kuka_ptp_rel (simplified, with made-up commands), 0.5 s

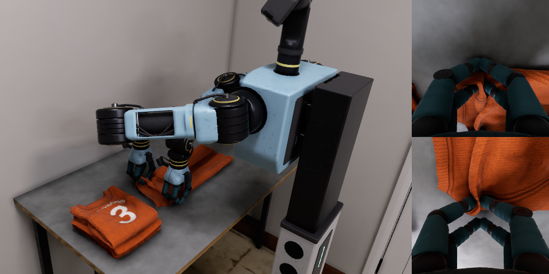R joints 74 -12 -109 84 -105 73 10, 300 138 19, 1 0 -100, 0 -100 0, 0, tips 19 -10 129, 19 6 128, -19 4 128, -19 -5 128. L joints 79 34 -107 91 -101 68 -28, 470 139 20, 0 1 -100, 0 -100 -1, 0, tips 19 4 131, 19 -5 132, -19 -6 129, -19 10 129. Torso joints 729. Base. Camera -321 877 747, 51 -73 -45, -79 -61 8

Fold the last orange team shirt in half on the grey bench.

R: PTP_REL {A1 3.23, A2 6.29, A3 2.91, A4 9.35, A5 0.17, A6 -0.43, A7 1.93}
L: PTP_REL {A1 3.27, A2 -3.29, A3 0.88, A4 0.37, A5 1.30, A6 6.17, A7 2.66}
L: GRIP(0.1)
